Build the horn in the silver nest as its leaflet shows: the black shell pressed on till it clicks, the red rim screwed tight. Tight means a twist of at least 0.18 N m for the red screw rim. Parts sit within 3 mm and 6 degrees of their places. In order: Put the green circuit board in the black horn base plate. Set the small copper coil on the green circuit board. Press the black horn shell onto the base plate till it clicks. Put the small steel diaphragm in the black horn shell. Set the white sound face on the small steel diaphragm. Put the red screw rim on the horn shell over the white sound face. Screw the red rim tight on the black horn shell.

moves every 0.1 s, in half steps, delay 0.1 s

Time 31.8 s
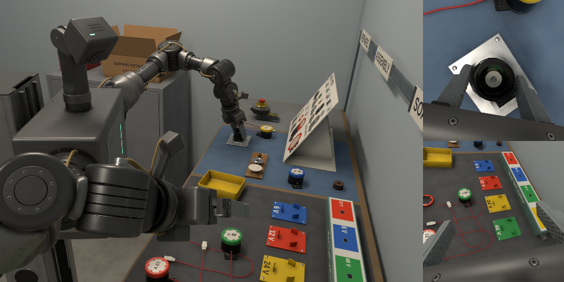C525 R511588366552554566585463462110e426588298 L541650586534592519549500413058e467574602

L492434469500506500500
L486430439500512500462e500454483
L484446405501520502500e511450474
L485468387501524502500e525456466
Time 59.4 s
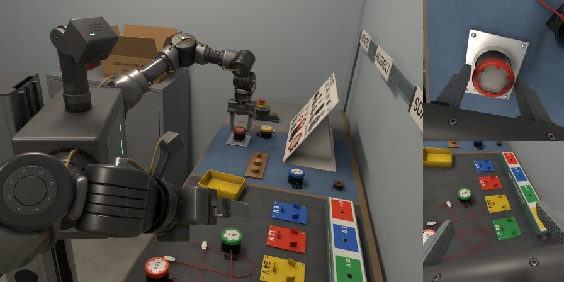C525 R511588366552554566585463462110e427588298 L541648586500600500600500503059e481567590

L500500500500378500500
L500498500500378500500e499496498
L499500498498378501500e499498498
L499498498498378501500
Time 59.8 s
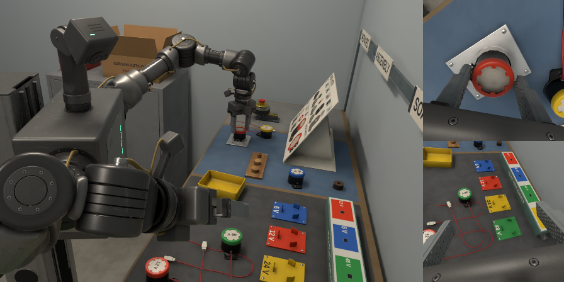C525 R511588366552554566585463462110e427588298 L541648586500600500575500567059e481567590

L500500500500376500500e500500500
L498500501500378500500
L500500500500378500500e499494498
L500500500500378500500e499496498
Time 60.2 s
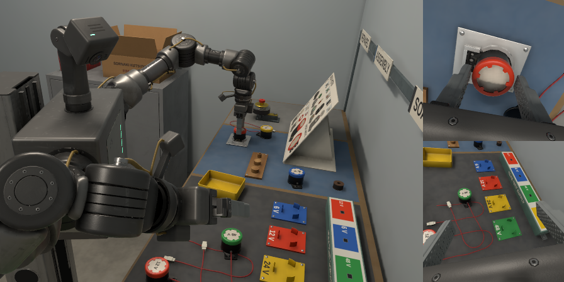C525 R511588366552554566585463462110e427588298 L541648586500600500503500600059e481568590

L502498499500378500500
L499500498500384500496
L498500501500406500500
L498500501500434500500
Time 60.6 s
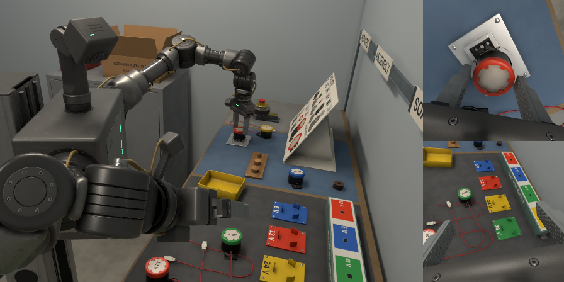C525 R511588366552554566585463462110e427588298 L541647586500600500431500572055e481569591

L500500500500466500496
L500500500500494500500e499494498
L502500499500544500500e499490496
L500500500500590500500
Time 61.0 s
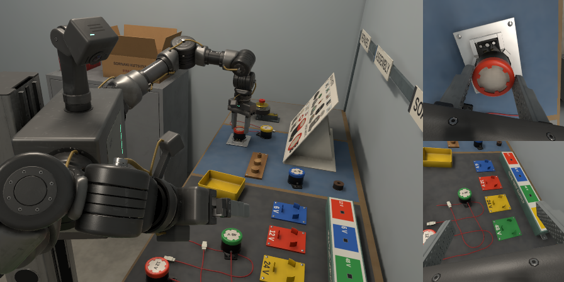C525 R511588366552554566585463462110e426588298 L541647586500600500436500577054e481569591

L500500500500620500496e498484494
L498500501500626500500
L500500500500626500500
L500500500500626500500e500480489
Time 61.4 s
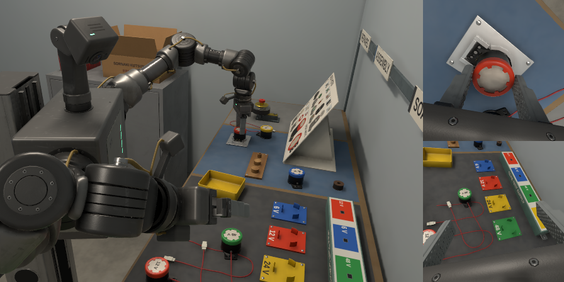C525 R511588366552554566585463462110e426588298 L541647586500600500513500599054e480566590

L500500500500628500500
L500500500500626500500
L500500500500626500500e500494496
L500500500500626500500
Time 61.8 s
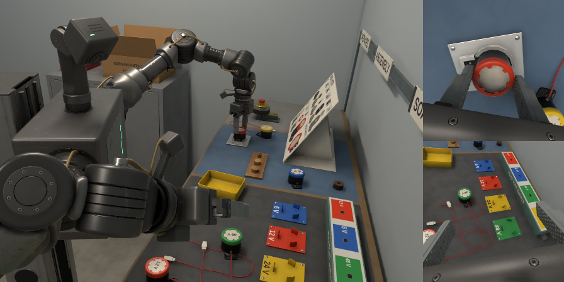C525 R511588366552554566585463462110e427588298 L541648586500600500581500558054e480563588

L500500500500628500500e501504502
L500500500500628500500
L500500500500624500500e501504502
L500500500500626500500
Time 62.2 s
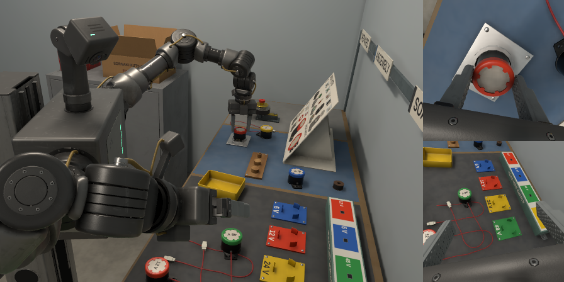C525 R511588366552554566585463462110e427588298 L541648586500600500598500479054e481563588

L500500500502626499500e501504502
L500500500502626499500
L498500501500626500500e499504503
L498500501500626500500
